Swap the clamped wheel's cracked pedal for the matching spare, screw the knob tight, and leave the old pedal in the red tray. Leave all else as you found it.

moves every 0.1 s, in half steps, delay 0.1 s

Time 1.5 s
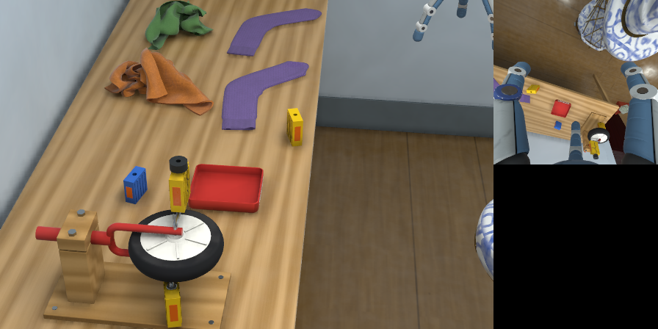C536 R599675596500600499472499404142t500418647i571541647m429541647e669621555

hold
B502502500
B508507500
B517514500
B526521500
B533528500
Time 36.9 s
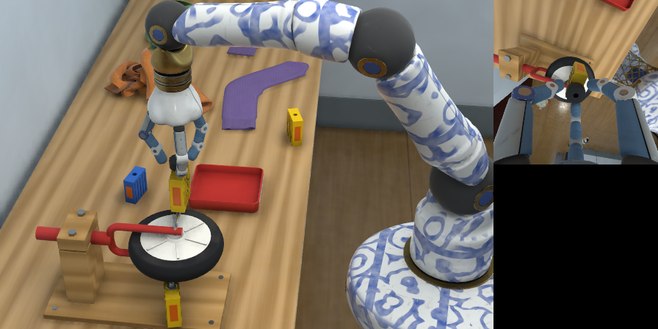C536 R470704533500600500595500469041t500472646i525514647m476514647e544632502

R502498501500498500500
R502498501500496500500i495497500m505497500
R500498500500496500500t500505500i495497500m505497500
R500500500500496500500i495497499m501500499
R500500500500494500500t500501500i498499499m502499499
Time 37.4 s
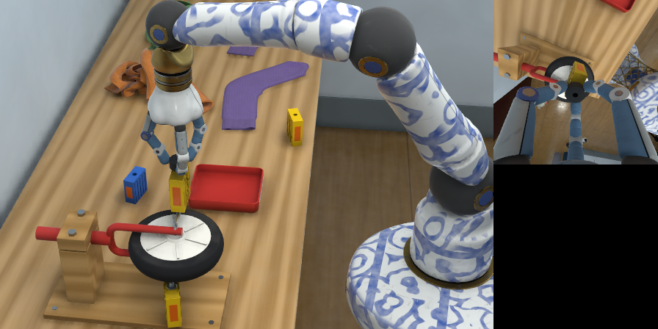C536 R470703533500600500596500472029t500477647i519511647m480511647e545632503

R500500500500488500500t500504498i493496497m507496497
R500500500500478500500t500507497i490494495m512493495
R500500500500462500500
R500500500500444500500t500507497i490493495
R500500500500422500500m511495495
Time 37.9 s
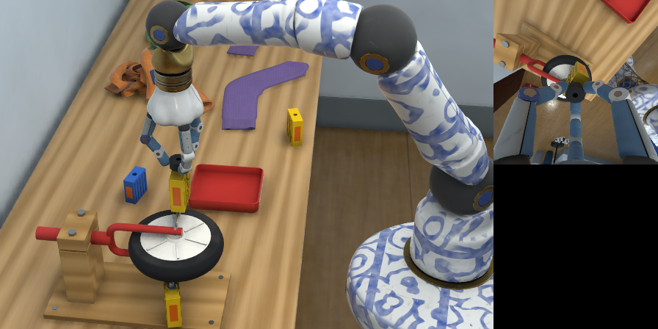C536 R470703533500600500600500493027t500478646i518511647m481510647e545632504

R500498500500402500500
R500498500500390500500t500507497m512494495
R500500500501386498500t500509496i489492494m513493494
R500498500501386498500t500510496i487491493m514493493
R500498500500388500500i486491493
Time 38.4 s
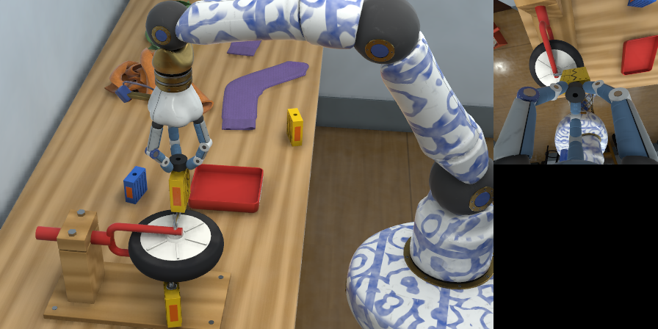C536 R470703533500600501566499575027t500478646i518511647m482510647e547630508

R500498500498388499500m514492493
R500498500498386499500
R500498500501386498500
R503498499500386500500
R503498499501386498500
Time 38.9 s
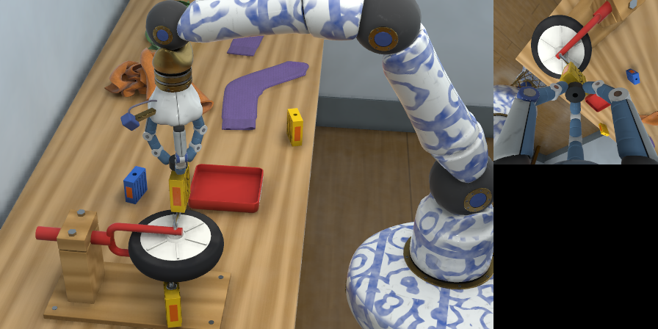C536 R470703533500600500470499595027t500478646i518511647m482510646e548629513

R503498499501388498500e501500507
R503498499501386498500
R503498499499386497500
R502498501499388497500
R502498501501388498500
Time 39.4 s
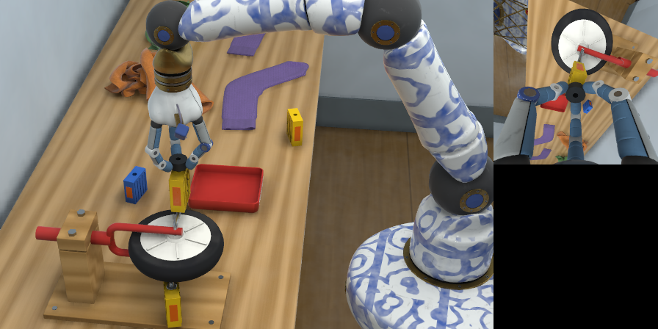C536 R470703533500600500403500524027t500478646i518511647m482510647e549628516

R502498501500386500500i487490493
R502498501500386500500
R502498501501386498500
R502500501501388498500
R502500501501388498500
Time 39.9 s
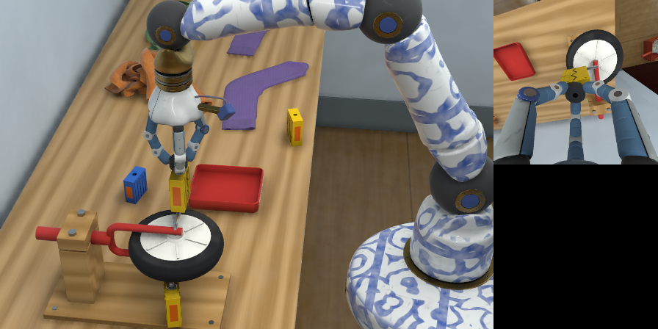C536 R470703533500600500429500430027t500478646i518511647m481510647e550628520

R502498501501386498500
R502498501501386498500
R502498501501388498500
R502498501500386500500
R500496500500386500500i488489493m515493493
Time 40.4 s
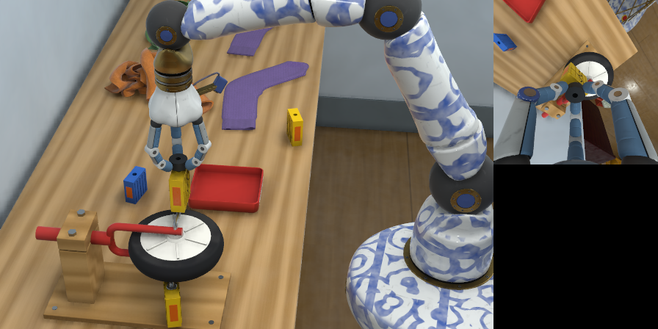C536 R470703533500600500523500403027t500478646i518511646m481510647e550628523

R500496500501386498500
R500496500501386498500
R500496500500406500500
R500496500500436500500
R500498500500456500500t500511495i486493493m512492494
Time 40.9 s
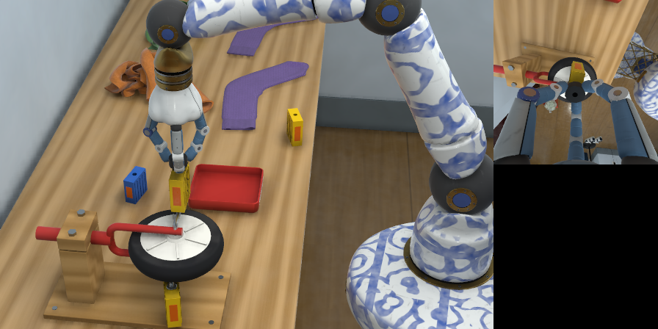C536 R470703533500600500592500461027t500477646i519508647m483511646e551628527

R500500500500462500500
R502502501501462498500e501506538
R500502500501462498500t500508497i489495495m508493496e501514572
R499498502498474499500i489496495m507493496e501514566
R500496500499488502500
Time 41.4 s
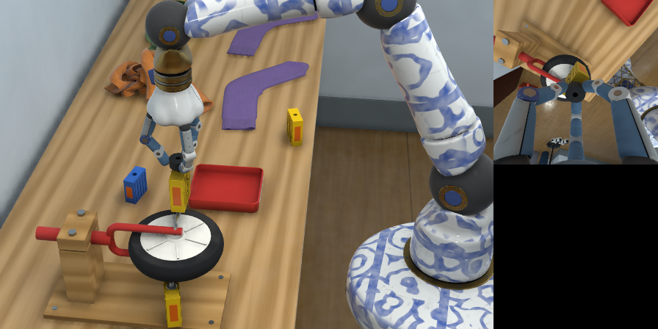C536 R470703533501600501600499494027t500478646i519509647m482511646e551630534

Rt500509496i488494494m510492495
R499498497t500508497i490495496m509494496
hold
R500488500
R500474500
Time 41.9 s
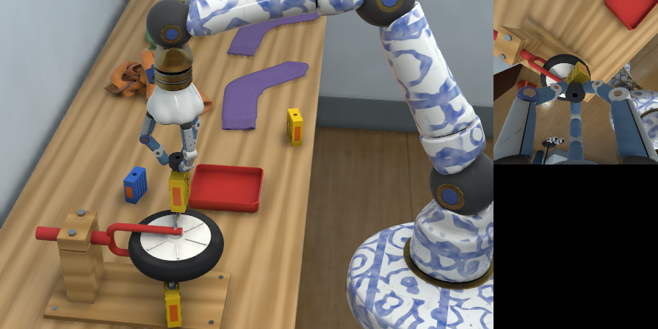C536 R470702533500600500600500497027t500478646i518510647m482510647e551630538

R507466510500502500500e509498509
R516466523e518498519
R531482544498506499500e530494526
R542504562498512499500e540492529
R545534570500516500500e541492527
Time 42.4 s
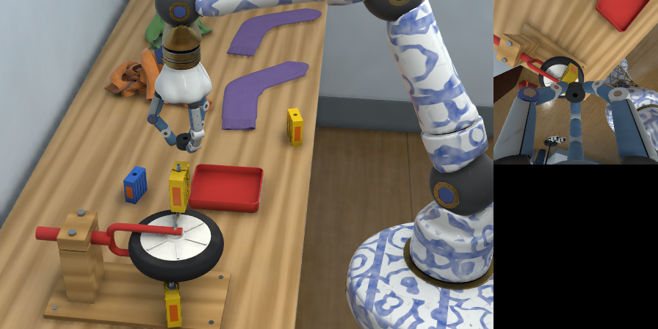C536 R475696539500600500600500494027t500478646i518510647m482510647e555629541

R544562568501520498500
R538582556501522498500
R530594546500524500500t500509496i489493494m511493495
R524600535500524500500t500510496i487493494m512492494
R520606529500526500500t500511495i486492493m513492493
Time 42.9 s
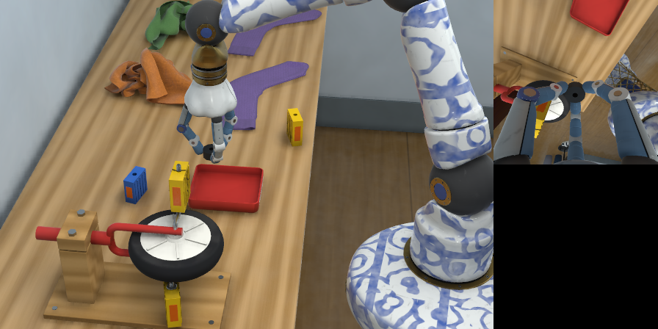C536 R484715554500600500597500475027t500478646i518510646m482510647e562628547

R514608522502526501500m513492494
R512608516502524501500
R508608512499522502500
R507610510499522502500
R504610506502520501500
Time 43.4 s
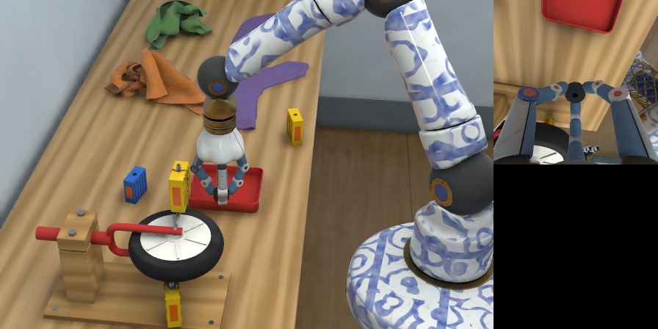C536 R488744559500600499589499454026t500478646i518510646m482510647e556634554

R503606503502516501500
R501588503502510501500
R502568501
R500544500
R500526500
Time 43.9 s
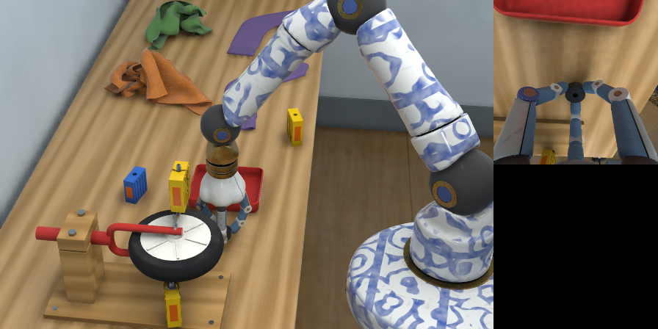C536 R488767560501600500584499445026t500478646i518510646m482510647e545644560

R500512500t500508497i490494495m510493495
Rt500507497i491494496m509494496
Rt500509497i489494495m510493495
R500502500t500510496i487493494m511493495
R500500500t500511495m512492494
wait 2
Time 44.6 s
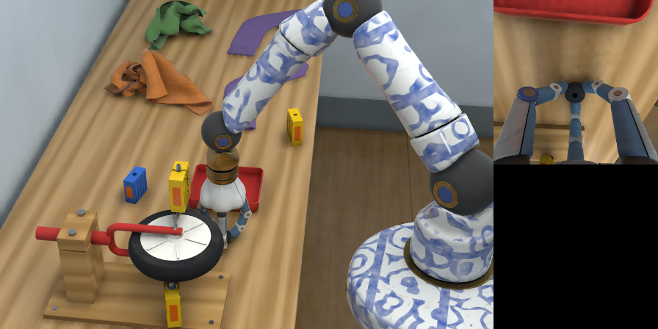C536 R488769560500600500584500445026t500478646i518509646m482510646e543646560

Rt500511496
hold
R500500500
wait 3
R500502500500504500500t500507498i492496497m507495497
R500502500500508500500t500501500i499499500m501499500
Rt500499500i501500500m499500500
R500500500t500499500i501501500m499501500
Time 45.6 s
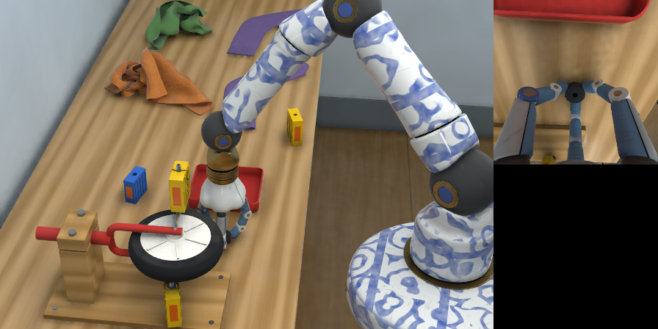C536 R488769560500600500582500442028t500477647i519510647m482510646e543646560

R500488500t500498500i501501500m498501500
R500470500t500497500i502502500m498501500
R502446501t500492500i508505500m492504500
R501426498t500489500i511507500m489506500
R502406496t500492500m491506500
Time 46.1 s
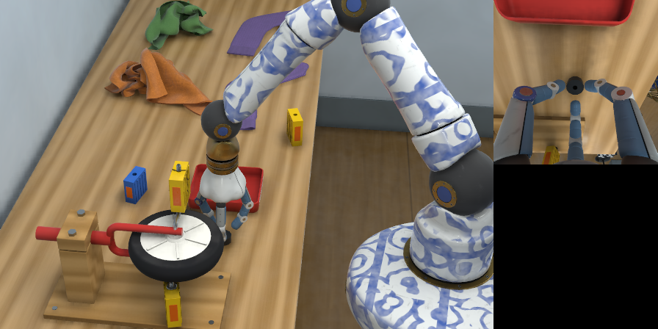C536 R488761560500600501582500442039t500471647i524513647m477513647e546643558

R502396495
R502392490t500499500
R501392487t500499500m499501500
R504392482498504499500
R505394478498510499500
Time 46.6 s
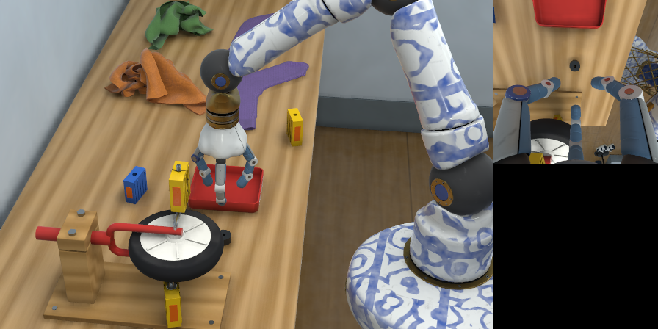C536 R489734558500600501582501442055t500464647i531518647m469518647e558632550

R504394471498528499500
R502396466498548499500
R500398461498562499500
R496400455500570500500
R485408450500574500500
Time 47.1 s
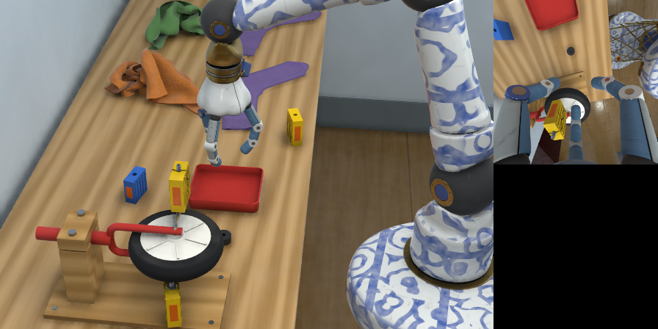C536 R489707549499600500555500417056t500464647i531518647m469518647e567624537

R472420448498572499500
R455442458498564499500
R442468468498554499500
R433498479500546500500
R433522488500538500500
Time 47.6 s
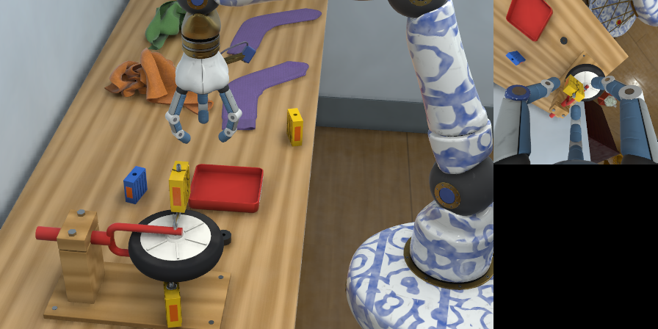C536 R479691538500600500502500400056t500464647i531518647m469518647e562625534

R452536494499526502500
R474538499499514502500
R489524500
hold
R500502500
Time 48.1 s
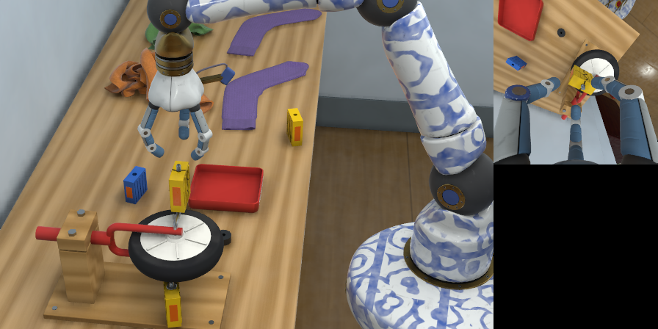C536 R470699537500600500485500401056t500464647i531518647m469518647e552630537

hold
R500502500t500503500i497499500m503499500
R500514500t500502499i497498499m503498499
R503528499t500506499i492496498m508496498
R503540499500498500500t500501500i499500500m500499500
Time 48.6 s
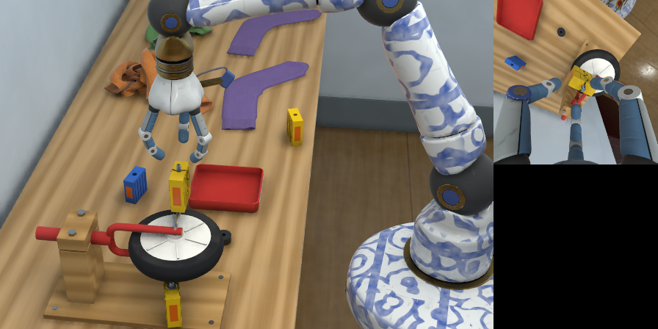C536 R471701537500600500485500401051t500466646i529517646m471517646e552630537

R501546498t500504500i495498499m504497499
R501544498t500500501i501501501m498501501
R501534498t500503499i496498499m504498499
R500518500t500499501i502501501m499501501
R500506500m499501501
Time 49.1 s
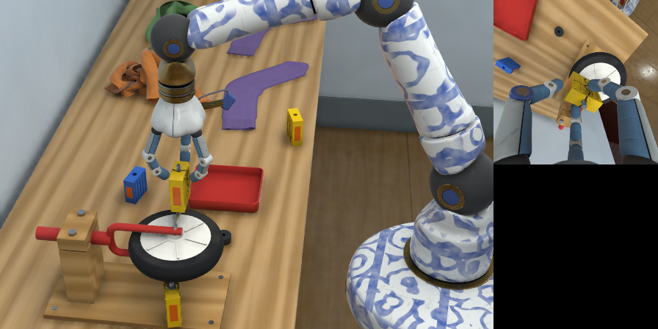C536 R471711537500600500486500401043t500470646i525515646m475515646e551631538

hold
hold
Rt500504500i498498500m502499500
Rt500506500i496497500m505497500
Rt500506500
Rt500506500i496497500m505497500
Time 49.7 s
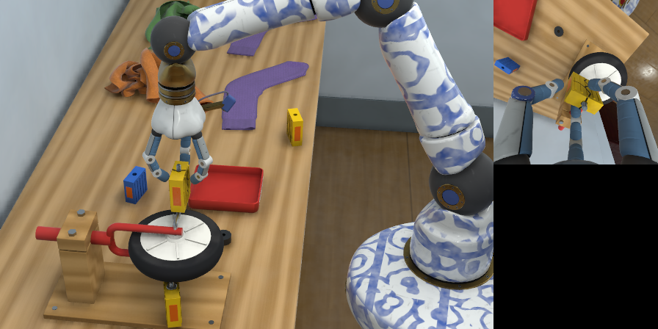C536 R471711537500600500486500401042t500471647i525515647m475515647e550631538

Rt500506500i495498500m505497500
Rt500506500i495498500m505497500
Rt500506500i495498500m505497500
Rt500506500i499500500m500500499
Rt500503498i496498498m505498498
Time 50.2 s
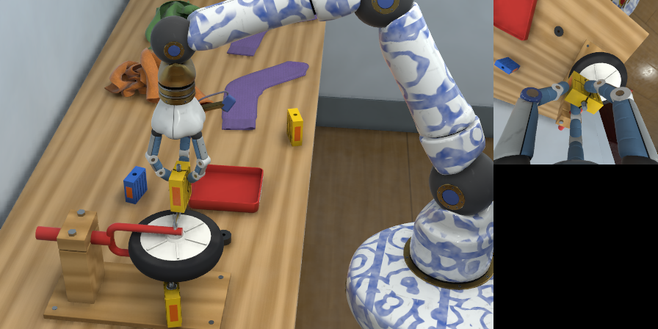C536 R471711537500600500486500401029t500480647i520512647m480511647e550631538

Rt500506496i491494495m510494495
Rt500509495i486491493m516491493
Rt500510495i485492493m516492492
R500496500
R500478500m515493493
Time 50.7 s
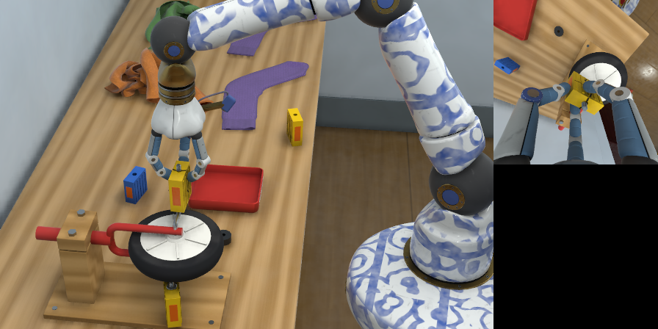C536 R471711537500600500486500401025t500482646i519510646m481510646e550631538

R500458500i486494494
R500440500
R502432501
R502428501
R500428500
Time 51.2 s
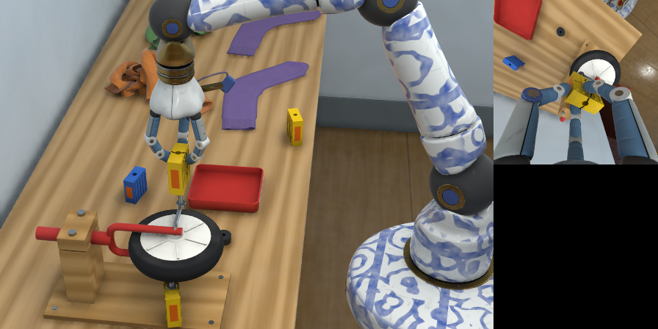C536 R471700537500600500486500401024t500482646i519511646m481510646e552629537

R500430500
R502434505
R507452523500502500500i485494493m516494493
R516474544500506500500
R523498571500510500500
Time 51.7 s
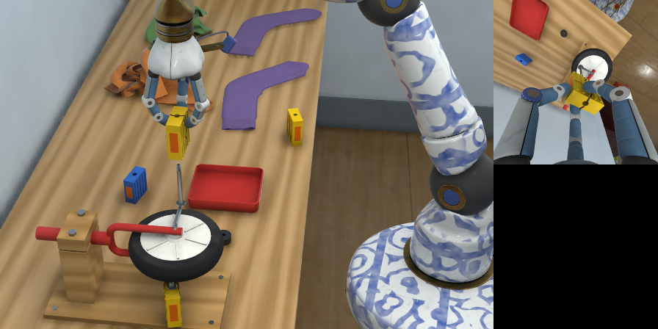C536 R471683538500600500486500401024t500483646i519511646m481510646e553629536

R528518589501512498500
R531536597501516498500
R530546594500518500500
R532552591500520500500e517504531
R530556590500520500500
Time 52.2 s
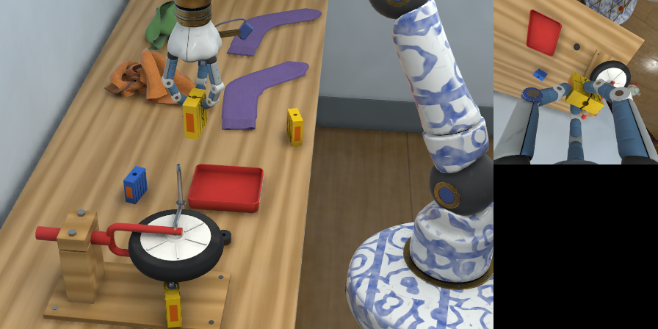C536 R478689560500600500474500403024t500483646i519511646m482510646e557628541

R528562585500520500500
R527566582502522501500
R525572577502522501500
R524576574500522500500
R523582571501520498500t500508497i484495493m516495493
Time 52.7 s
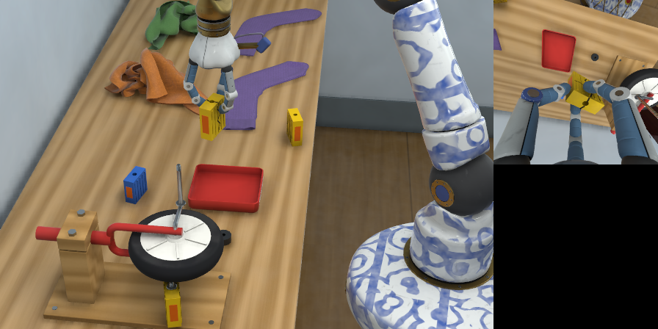C536 R486706582500600500456499410024t500483646i519511646m482510646e559631550

R522586564503520499500
R519590556502518501500
R516594549502518501500
R512598538502516501500
R509596528500514500500
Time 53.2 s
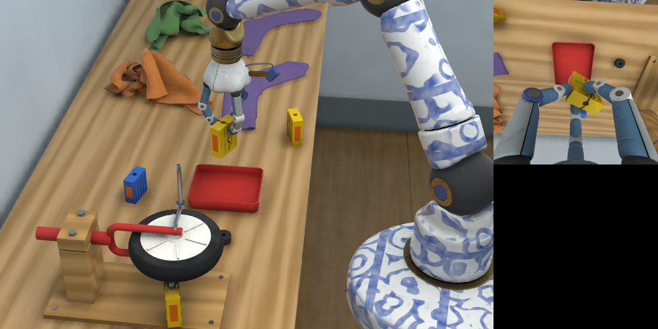C536 R491729599500600500441500419024t500483646i519511646m482510646e556638560

R506576516
R504554506502504501500
R500528500
hold
hold
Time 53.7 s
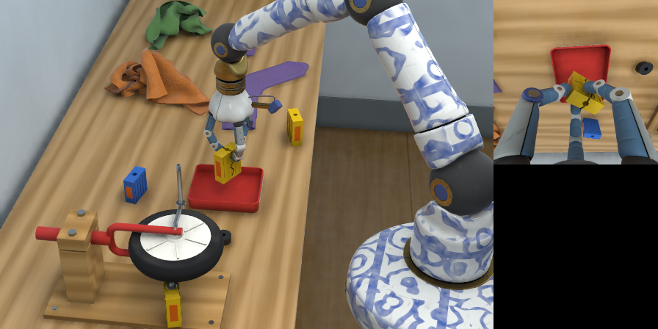C536 R492747603500600500435500424024t500483646i519511646m482510646e552644565

hold
hold
hold
R500518500
R500538500
R500546500
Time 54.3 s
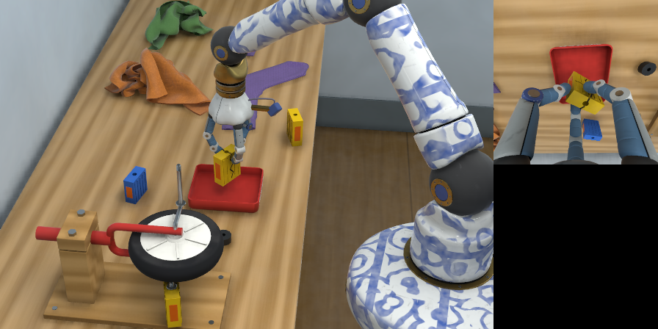C536 R492749603500600500435500424024t500483646i519511646m482510646e552644566

R501542498
R501530498
R500520500t500506498m517495493
hold
hold
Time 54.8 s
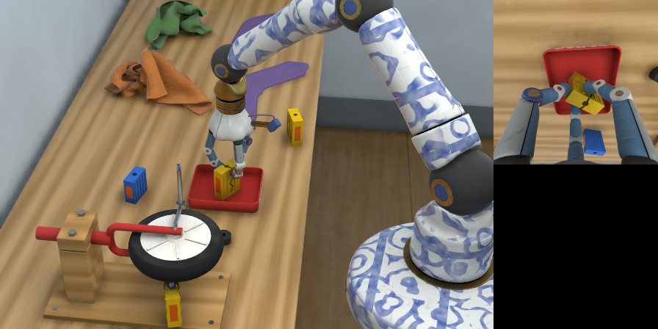C536 R492758603500600500435500424024t500483646i519511646m482510646e549648568

R500500500
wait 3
R500500500500504500500t500506497i486496494m514495494
R500502500500506500500t500502499i494498498m506498498
Rt500499500i501500500m499500500
R500500500500502500500i501501500m499501500
R500488500t500498500i501501500m499501500
